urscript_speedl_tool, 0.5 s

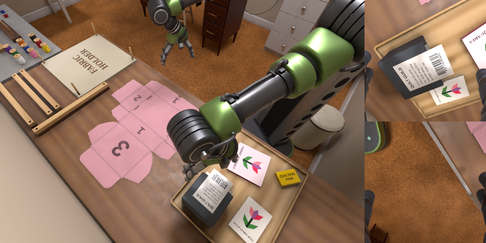R -15 590 731, 0 100 0, -95 0 -30, 126, tips 0 -75 146, 12 74 147, -12 74 147. L 89 522 180, 0 100 0, 95 0 30, 126, tips 0 75 145, 12 -74 147, -12 -74 147. Base. Camera 690, 1 84 54, 100 -1 0

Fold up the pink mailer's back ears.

speedl(in_tool([0.005, 0.038, -0.012, -0.22, 0.22, -0.20]), a=5) # right
rq_move(44) # right
set_thumb([0.000, 0.028, -0.001]) # right
set_index([0.000, -0.028, -0.001]) # right
set_middle([0.000, -0.028, -0.001]) # right
speedl(in_tool([0.006, -0.014, 0.005, 0.15, 0.24, 0.22]), a=5) # left
rq_move(42) # left
set_thumb([0.000, -0.028, 0.001]) # left
set_index([0.000, 0.029, 0.001]) # left
set_middle([0.000, 0.029, 0.001]) # left
set_base([0.000, 0.000, 0.000])
